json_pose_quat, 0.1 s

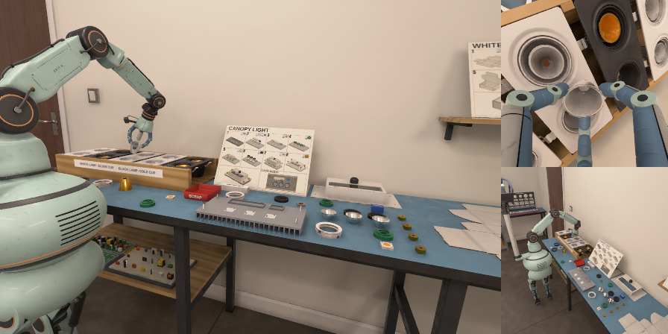R 60 -587 957, 48 3 -88, 49 -84 24, 47, tips 0 -32 146, 26 15 146, -28 16 146. Base. Camera -854 478 1150, 28 -93 -22, -96 -29 3
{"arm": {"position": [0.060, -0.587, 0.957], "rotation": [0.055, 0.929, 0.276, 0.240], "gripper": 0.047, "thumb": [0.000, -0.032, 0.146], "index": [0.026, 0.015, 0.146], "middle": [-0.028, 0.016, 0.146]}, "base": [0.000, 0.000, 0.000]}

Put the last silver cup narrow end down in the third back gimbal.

{"arm": {"position": [0.065, -0.586, 0.955], "rotation": [0.036, 0.945, 0.281, 0.161], "gripper": 0.033, "thumb": [0.000, -0.026, 0.144], "index": [0.020, 0.011, 0.144], "middle": [-0.021, 0.011, 0.143]}}
